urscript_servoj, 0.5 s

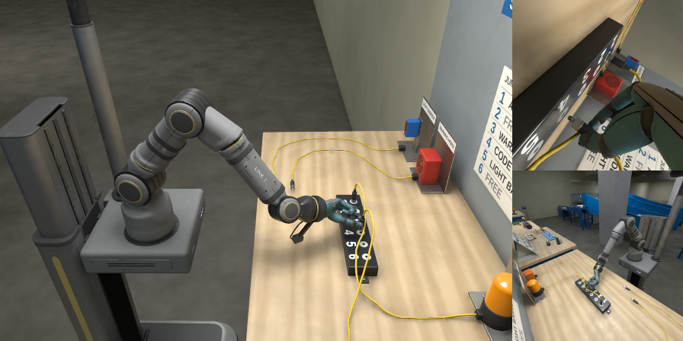R joints 15 32 2 113 -50 -45 -51, 616 -28 72, 89 -27 -37, 28 96 -2, 3, tips 14 28 105, 13 50 105, 6 37 53. Torso joints 524. Base. Camera 416 -850 773, -6 83 -55, 100 4 -4
servoj([0.2547, 0.5529, 0.0405, 1.9724, -0.8806, -0.7793, -0.8833])
rq_move(247)
set_thumb([0.014, 0.028, 0.105])
set_index([0.013, 0.050, 0.105])
set_middle([0.006, 0.037, 0.053])
set_torso([0.524])
set_base([0.000, 0.000, 0.0000])

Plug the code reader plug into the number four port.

servoj([0.2167, 0.5537, 0.0278, 1.9691, -0.8351, -0.7342, -0.9734])
rq_move(254)
set_thumb([0.014, 0.035, 0.103])
set_index([0.014, 0.043, 0.103])
set_middle([0.006, 0.038, 0.054])
set_base([0.000, 0.000, -0.0001])
